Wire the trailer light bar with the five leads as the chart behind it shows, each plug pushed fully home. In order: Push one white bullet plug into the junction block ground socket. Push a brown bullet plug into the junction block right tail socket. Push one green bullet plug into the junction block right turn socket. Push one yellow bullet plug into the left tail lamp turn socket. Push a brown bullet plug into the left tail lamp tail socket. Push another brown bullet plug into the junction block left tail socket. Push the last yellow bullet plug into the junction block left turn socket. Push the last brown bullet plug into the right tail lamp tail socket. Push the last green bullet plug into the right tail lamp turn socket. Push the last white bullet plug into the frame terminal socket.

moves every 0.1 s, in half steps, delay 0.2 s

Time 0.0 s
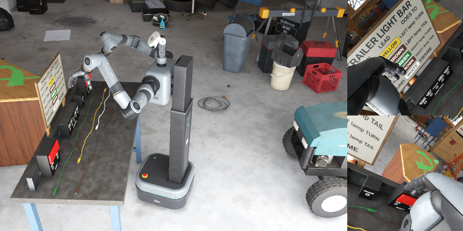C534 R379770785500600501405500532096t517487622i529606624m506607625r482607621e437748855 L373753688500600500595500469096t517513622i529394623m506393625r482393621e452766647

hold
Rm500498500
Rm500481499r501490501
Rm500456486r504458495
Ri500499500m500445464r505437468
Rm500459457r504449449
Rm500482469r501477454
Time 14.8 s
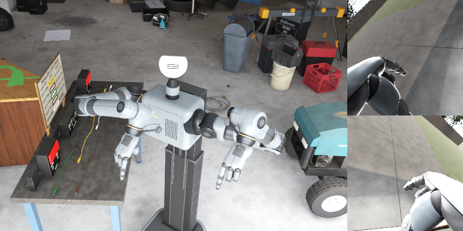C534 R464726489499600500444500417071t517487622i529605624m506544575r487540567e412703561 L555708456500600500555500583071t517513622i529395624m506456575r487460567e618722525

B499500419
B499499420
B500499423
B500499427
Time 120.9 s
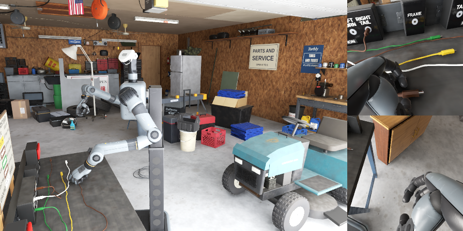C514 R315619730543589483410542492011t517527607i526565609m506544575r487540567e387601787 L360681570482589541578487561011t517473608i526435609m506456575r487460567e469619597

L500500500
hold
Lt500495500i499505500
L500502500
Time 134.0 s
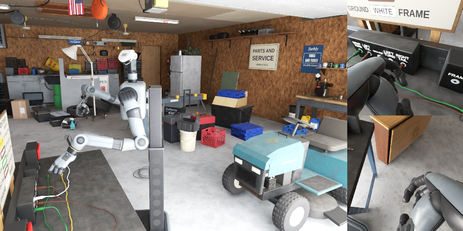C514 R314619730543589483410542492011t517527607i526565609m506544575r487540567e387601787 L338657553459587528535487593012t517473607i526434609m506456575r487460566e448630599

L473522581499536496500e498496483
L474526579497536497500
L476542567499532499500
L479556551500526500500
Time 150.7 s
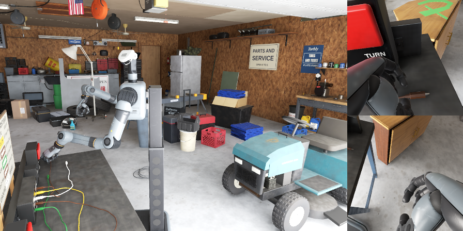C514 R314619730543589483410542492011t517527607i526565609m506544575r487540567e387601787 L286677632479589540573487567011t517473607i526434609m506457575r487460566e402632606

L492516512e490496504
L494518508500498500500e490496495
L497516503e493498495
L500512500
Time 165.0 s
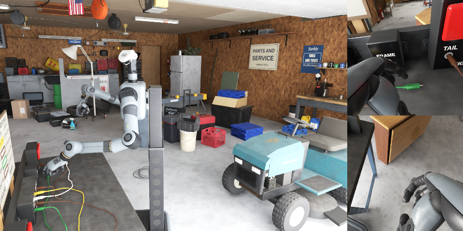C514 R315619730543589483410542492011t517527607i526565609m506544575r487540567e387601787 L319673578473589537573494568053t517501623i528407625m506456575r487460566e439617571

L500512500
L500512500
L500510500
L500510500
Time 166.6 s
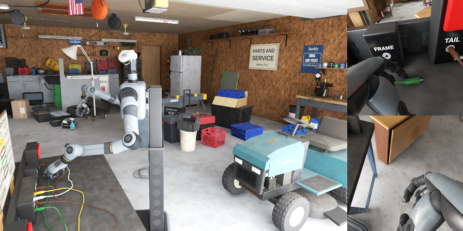C514 R314619730543589483410542492011t517527607i526565609m506544575r487540567e387601787 L319677578473589537573494568053t517501623i528407625m506456575r487460566e440618573

L527500516
L523500511t500497500i500503500
L514498506t500493496i499509493
L504496502t500489489i499512487
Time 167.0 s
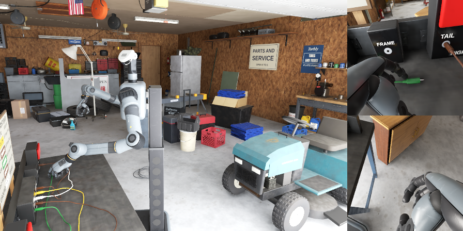C514 R315619730543589483410542492011t517527607i526565609m506544575r487540567e387601787 L325677581473589537573494568053t517501623i528407625m506456575r487460566e445618574

L495494497t500487485i499512485
L489494494t500489488i499510491
L485494492t500490494i499511497
L482496492t500490498i499510499
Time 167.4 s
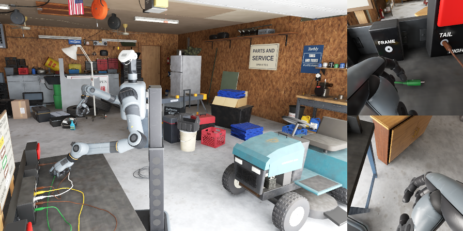C514 R314619730543589483410542492011t517527607i526565609m506544575r487540567e387601787 L326676582473589537573494568034t517489614i527421613m506456575r487460566e447618574

L482498492t500495499i499506499
L484500491i499504500
L485500492i500502500
L486500494t500499500
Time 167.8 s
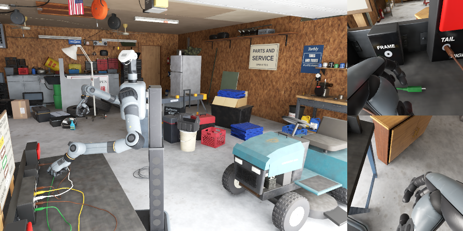C514 R314619730543589483410542492011t517527607i526565609m506544575r487540567e387601787 L323676580473589537573494568017t517477608i526432609m506456575r487460566e443618573

Lt500497500
Lt500499500i500501499
Lt501495499i500506498m500500498r500500499
Lt500499500i500501500m500500501r500500501
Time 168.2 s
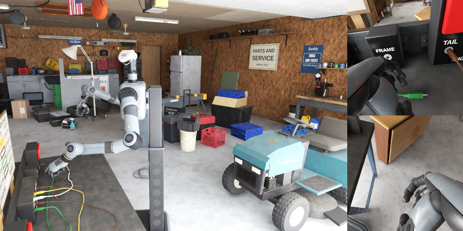C514 R314619730543589483410542492011t517527607i526565609m506544575r487540567e387601787 L320676578473589537573494568014t517476607i526434609m506456575r487460566e441618573

Lt501496499i500503499m500500499r500500499
L496504501500504497500t500500501i501497501m500500501r500500501
L493508504502508496500
L491512505503510495500
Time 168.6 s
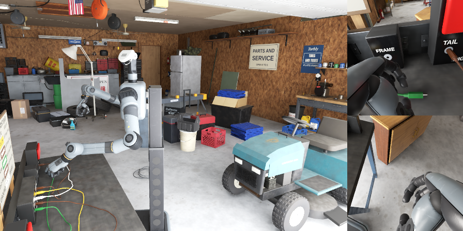C514 R314619730543589483410542492011t517527607i526565609m506544575r487540567e387601787 L320675579473589537573494568010t518473607i525437608m506456575r487460566e441618573

L490512504503508495500
L491512502503508495500
L494516502502508496500
L497518503500504497500
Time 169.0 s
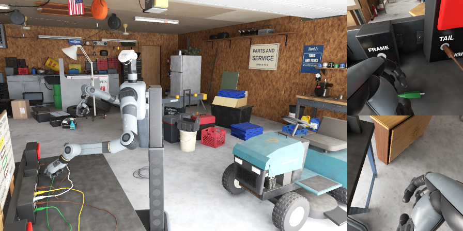C514 R314619730543589483410542492011t517527607i526565609m506544575r487540567e387601787 L318678580479589540577490563011t518473608i526435609m506456575r487460567e437616570

L499516501
L500510500
Le499496496
Li500499501
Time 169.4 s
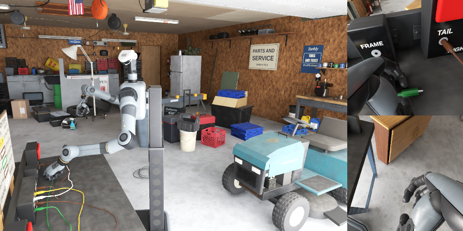C514 R314619730543589483410542492011t517527607i526565609m506544575r487540567e387601787 L317681580482589542579488560011t518473608i526435608m506456575r487460567e434616569

Lt500497500i500502501
Lt500495500i500504501
Li500505500
Li500505500
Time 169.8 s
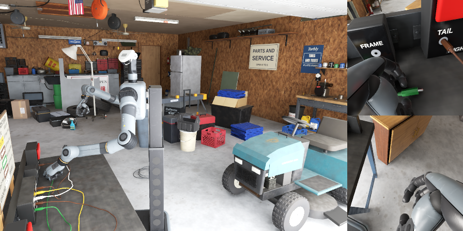C514 R315619730543589483410542492011t517527607i526565609m506544575r487540567e387601787 L317681580482589541579488560010t518472608i526436609m506456575r487460567e434616569

Li500505500
Lt499499500i499505500
Lt499498500i500499500
Lt500498499i500503499m500500499r500500499
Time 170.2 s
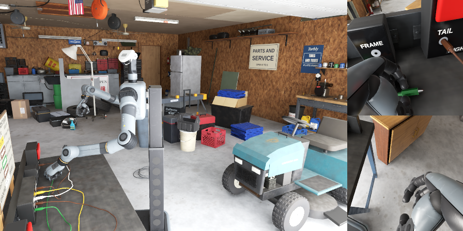C514 R315619730543589483410542492011t517527607i526565609m506544575r487540567e387601787 L317681580482589541579488560003t518468608i525441609m506456575r487460567e434616569

Lt500494497i499507496m500500497r500500497
Lt501491496i499511495
Lt501491496m500500497r500500497
Lt501491496m500500497r500500497
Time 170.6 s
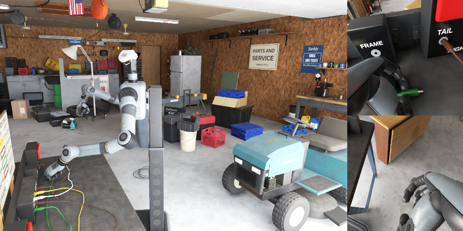C514 R315619730543589483410542492011t517527607i526565609m506544575r487540567e387601787 L317681580482589541579488560001t518467607i525443608m506456574r487460566e434616569

Lm500500497r500500497
Lt501490496i499509495m500500497r500500497
Lm500500497r500500497
L501500499
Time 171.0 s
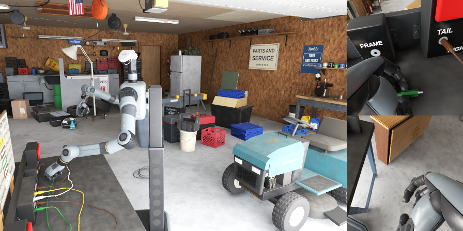C514 R315619730543589483410542492011t517527607i526565609m506544575r487540567e387601787 L317681580482589542579488560000t517467607i525445608m506456570r487460562e434616569

L501490499m500500497r500499497
L500476503501496499500t502492497i499508496m500500497
L498456510503488500500t502495499i500505498
L496444517504478502500t502496499i500504499m500499498r500499499
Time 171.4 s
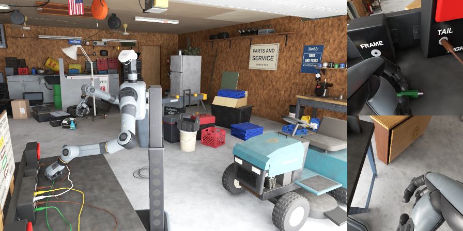C514 R314619730543589483410542492011t517527607i526565609m506544575r487540567e387601787 L318681580483589541579487560000t516467607i525445608m506456566r487460559e434615568

L494438527507472502500t502495498i500505498
L495438531507468502500t502493498i499506497r500498499
L497450532507464502500t502492497i499508496
L498462534507464502500t502491496i499508495
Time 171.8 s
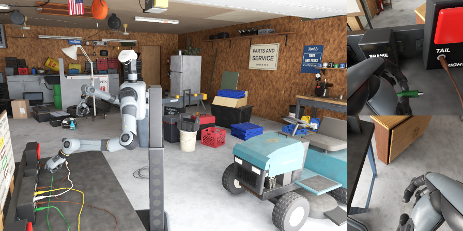C514 R315619730543589483410542492011t517527607i526565609m506544575r487540567e386601787 L317669583476588542569486571001t516467608i525445609m506455563r487458557e436618571

L499472535507466502500t502490496i499509495
L503478537508464501500t503489495i499510494e488528540
L503482540508464501500
L502482538507466502500
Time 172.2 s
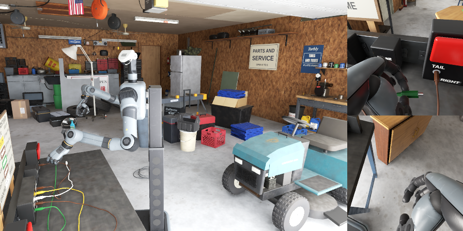C514 R314619730543589483410542492011t517527607i526565609m506544575r487540567e386601787 L316660590463585538548482586000t516467607i525445609m506455563r486457556e435625580

L499482538507466502500
L498486537507464502500
L494492538507464502500
L489494536508466501500
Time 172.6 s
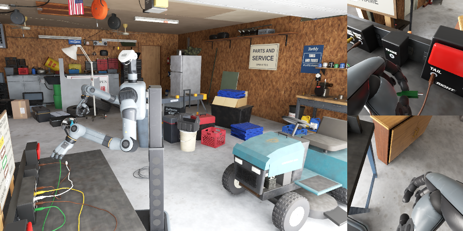C514 R314619730543589483410542492011t517527607i526565609m506544575r487540567e386601787 L316656598452582532524477594000t516466607i525445609m506455563r486457556e432631590

L485498537508466501500t503491496i499508495e459514547
L482502537507466502500t503494498i500505497e458510546
L478506536507464502500t503495499i500505498e455508548
L475510535508464500500t503495498e448502538
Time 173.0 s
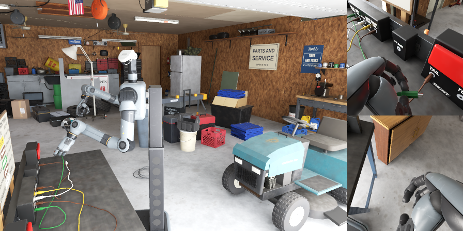C514 R314619730543589483410542492011t517527607i526565609m506544575r487540567e386601787 L313654606444580523498471596000t515466607i525445609m506455563r486457556e424635601

L471514537508466501500t502495498e443496526
L468516534507466502500e444494534
L465518533507464502500e445494546
L464520535507464502500
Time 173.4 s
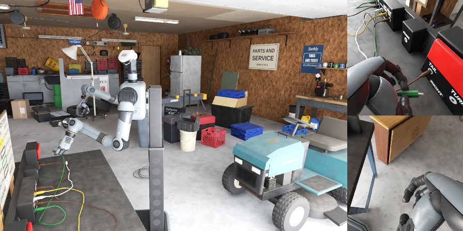C514 R314619730543589483410542492011t517527607i526565609m506544575r487540567e387601787 L308656614438578511474466590001t516467608i525445610m506455563r486457556e413635609

L463522533507466502500
L463526528508468501500
L461534513507470499500t502494497i500506496e446478524
L459542499506474500500t502493497i500507496
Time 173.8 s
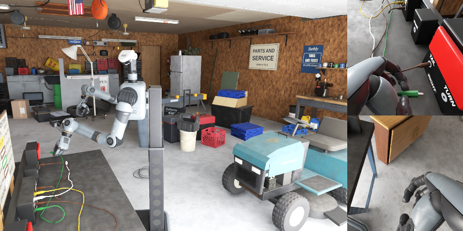C514 R314619730543589483410542492011t517527607i526565609m506544575r487540567e386601787 L299661621435576498451461578001t516467608i525445610m506455563r486457556e401633620

L462544488504480502500t502492496i499508495e462480518
L470538487504486502500t502491496e474482531
L484522491t502490496i499509495e487490525
Lt503489495i499510494
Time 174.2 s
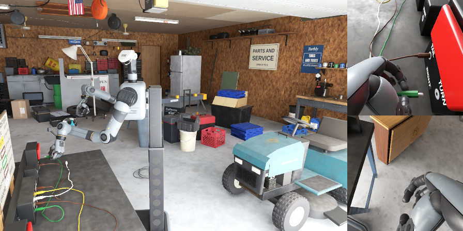C514 R314619730543589483410542492011t517527607i526565609m506544575r487540567e387601787 L291669621436576489437457565000t516467608i525445609m506455563r486457556e390628625

Lt503491496i499509495
Lt503494498i499506497
Lt503495498i500505497
hold
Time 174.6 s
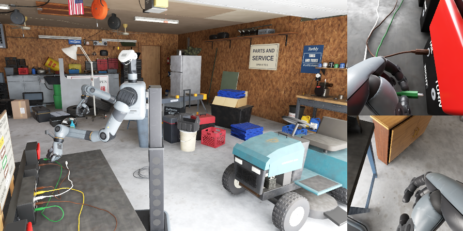C514 R314619730543589483410542492011t517527607i526565609m506544575r487540567e387601787 L289672620437576488436457563000t515466607i525445609m506455563r486457556e389627628

L497500500
L493502495
L489502491500498500500
L488502489
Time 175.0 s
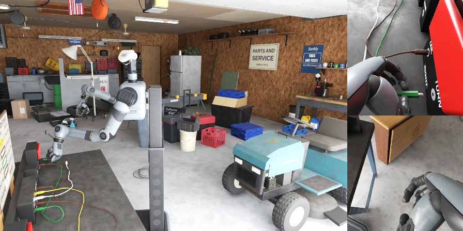C514 R314619730543589483410542492011t517527607i526565609m506544575r487540567e387601787 L288672620436576488436457563001t516467608i525445609m506455563r486457556e389627628

L488502492
L489502494
L490500495
L492498497501500499500
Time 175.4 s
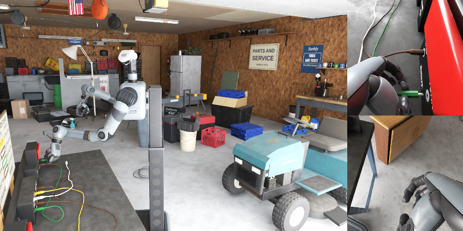C514 R314619730543589483410542492011t517527607i526565609m506544575r487540567e387601787 L286673618437576487435457562001t516467608i525445609m506455563r486457556e386626628

L493494498505500490500e481488493
L493488498510498481500t502494498e464478487
L492486497514498474500t502493497i499507496e453466486
L490486498516498470500t503492497e444456488
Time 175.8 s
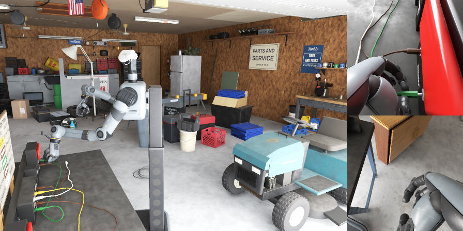C514 R315619730543589483410542492011t517527607i526565609m506544575r487540567e387601787 L284673617439578488434458562000t516467608i525445609m506455563r486457556e383624627

L492488497513496475500t503491496i499509495e452462492
L492494497506498486500
Lt504490495i499510494
L495498497t504490496
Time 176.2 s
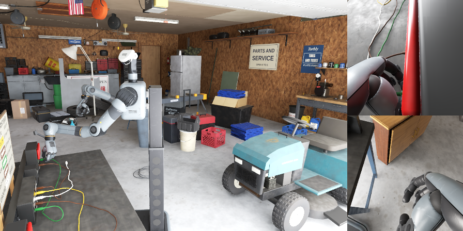C514 R315619730543589483410542492011t517527607i526565609m506544575r487540567e387601787 L284670617455589495425465556000t515466607i525445609m506455563r486457556e374617625

hold
hold
L493498498t505488495i499512493
Lt506482491i499518488m500500501r500501501
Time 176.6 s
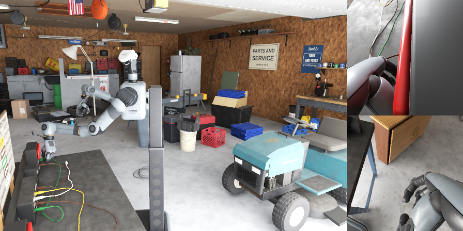C514 R315618730543589483410542492011t517527607i526565609m506544575r487540567e387601787 L284670617457590496424466556000t514465607i525445609m506455563r486457556e372616625

L493498498t506481490i499519487
L490498498t506481489i498520486
L487496498t506481489
L485496498m500500499r500499499
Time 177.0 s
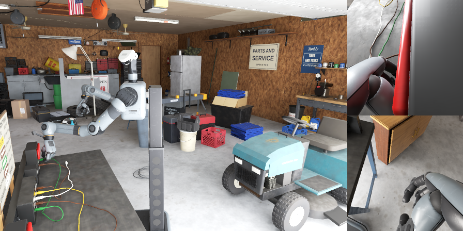C514 R315618730543589483410542492011t517527607i526565609m506544575r487540567e387601787 L284670617457590496424467555000t514464607i525445609m506455564r486457557e372616625

L482496497
L479496497
L478496496
L478496496
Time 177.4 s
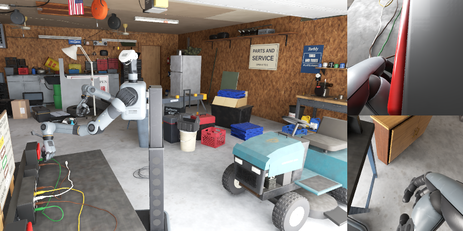C514 R315618730542589483409542492011t517527607i526565609m506544575r487540567e386601787 L283670617458591496423467555000t513463606i525444609m506455563r486457556e371614625

L482494497
L483492499
L480496499
L479502497
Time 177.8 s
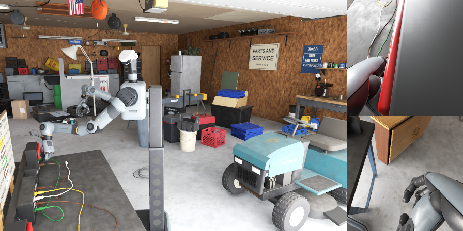C514 R315618729542589483409542492011t517527607i526565609m506544575r487540567e386601787 L282670616458591496423467555000t512462606i525444609m506455563r486457556e369613625

L482500497
L485496498
hold
hold
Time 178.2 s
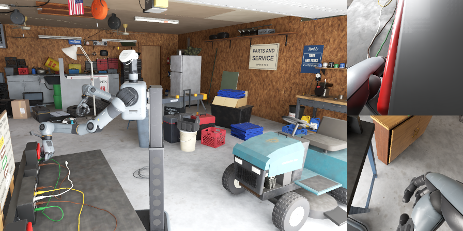C514 R315618730542589483409542492011t517527607i526565609m506544575r487540567e386601787 L281670616458590496423467555000t511462606i525444609m506455563r486457556e369612625

hold
L489496499
L494498502
L500498503
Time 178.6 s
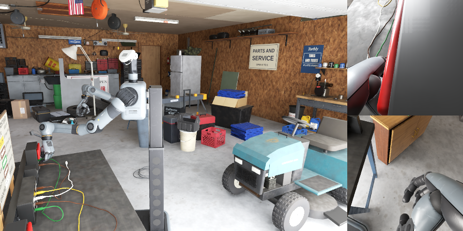C514 R315618730542589483409542492011t517527607i526565609m506544575r487540567e387601787 L281670616458591496423467555000t511462606i525444609m506455563r486457556e369613625

L503498503t509483491
Lt507489494i499514490m500501503r500501503
L500498500t505500499i500502497m500502507r500501505
Lt504508501i501493499m500500507r500502508
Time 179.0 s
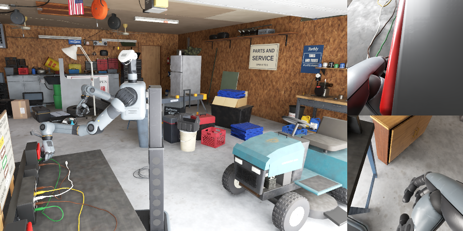C514 R314619729543589483410542492011t517527607i526565609m506544575r487540567e387601787 L282670616457590496424466555000t512462606i525444609m506455563r486457556e371614625

L500494500499502501500t503508501i501491500m500501508
L507484502500506503500t504509502i501492500m500500506r500501507
L514476501498510504500i500497500r500501505
L518470502497512505500t502503500i500498500r500501502
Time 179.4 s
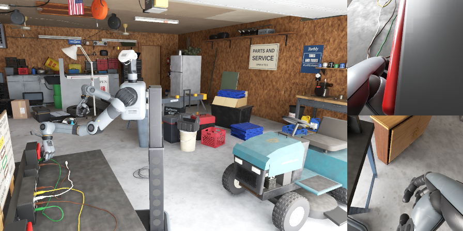C514 R314619730543589483410542492011t517527607i526565609m506544575r487540567e387601787 L282669617457590496424466556005t515468607i525439609m506456571r487459563e371615625

L521466505497516508500
L522462510495524512500t499500499r500500499
L526460511495528515500t499499500
L529464512496532514500e551532470
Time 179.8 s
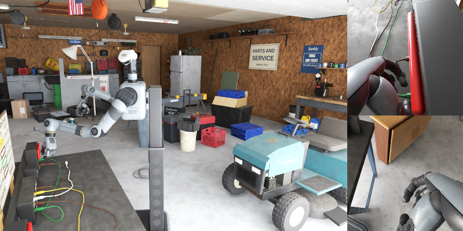C514 R314619730543589483410542492011t517527607i526565609m506544575r487540567e387601787 L285663617452588499432464564012t518474608i526434609m506456575r487460567e378621623

L528470507494534511500e547528466
L527482503493534507500e543522467
L527492500493534504500
L526496499494534502500
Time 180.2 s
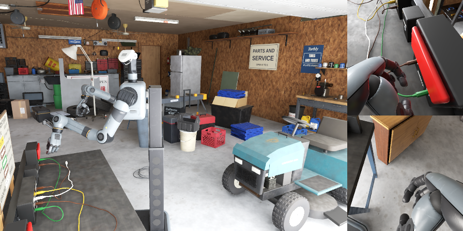C514 R315619730543589483410542492011t517527607i526565609m506544575r487540567e387601787 L291655620444583508453461579011t517473608i526434609m506456575r487460567e389628617

L526500496493534501500
L526500496493536501500
L526500496493536501500
L526502496493534501500e539504457
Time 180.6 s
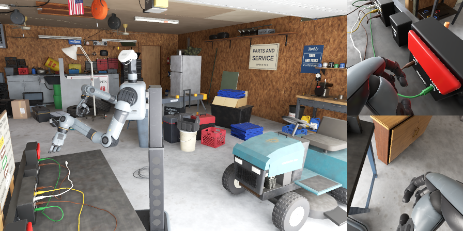C514 R314619730543589483410542492011t517527607i526565609m506544575r487540567e386601787 L297653620446582517476465590011t517473608i526434609m506456575r487460567e398631610

L527506497493534501500e538500455
L526506496493534501500
L527508497493536501500
L527510497493536501500
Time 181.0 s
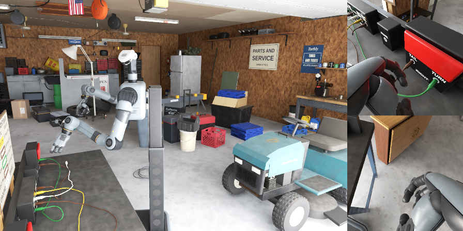C514 R314619730543589483410542492011t517527607i526565609m506544575r487540567e387601787 L303654620451583526501470596011t517473608i526434609m506456575r487460567e407632601

L527512497493534501500
L529516496493534501500
L529518496493536501500e540484454
L528518499493536501500e538480453
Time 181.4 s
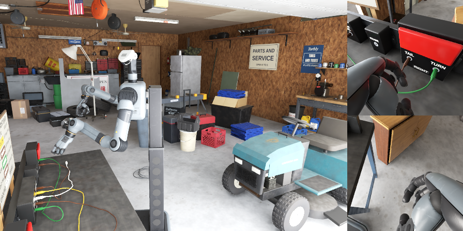C514 R314619730543589483410542492011t517527607i526565609m506544575r487540567e387601787 L309656619459585533527476593011t517473608i526434609m506456575r487460567e416631592

L527520497493534501500e537478457
L529522496493534501500
L526524499493534501500
L518540505496530501500
